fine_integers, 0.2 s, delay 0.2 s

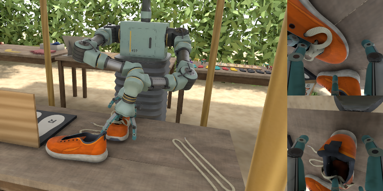R 397 -31 51, 4 -29 -96, 42 87 -24, 142, tips 0 -82 146, 71 41 146, -69 40 147. L 564 12 45, 2 -29 -96, 8 95 -29, 142, tips 0 82 147, 68 -41 147, -71 -41 147. Base. Camera 1478 313 535, -93 -19 -32, -22 97 5
39650,-3139,5104,6441,29365,-4204,14210,0,-8247,14640,7118,4105,14629,-6929,4018,14655,56450,1156,4528,1204,30723,-4509,14210,0,8218,14650,6821,-4119,14743,-7120,-4100,14655,0,0,0

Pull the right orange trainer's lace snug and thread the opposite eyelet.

39923,-3011,5479,6479,29469,-3982,14210,0,-8242,14643,7081,4078,14610,-7242,4169,14616,56204,1214,4862,1204,30724,-4214,14210,0,8205,14615,7131,-4073,14664,-7149,-4096,14698,-18,5,3
